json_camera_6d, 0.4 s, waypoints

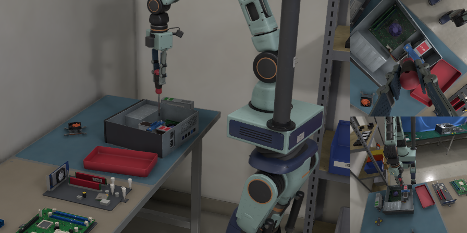R -61 -148 2087, -1 92 38, 56 32 -76, 29. Base. Camera 945, 0 -92 -38
{"arm": {"position": [-0.061, -0.148, 2.087], "rotation": [0.827, -0.209, 0.521, 0.562, 0.323, -0.762], "gripper": 0.029}, "base": [0.000, 0.000, 0.000]}

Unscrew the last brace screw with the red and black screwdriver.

{"arm": {"position": [-0.067, -0.147, 2.073], "rotation": [0.982, 0.082, -0.173, -0.191, 0.376, -0.907], "gripper": 0.019}, "base": [0.000, 0.000, 0.000]}
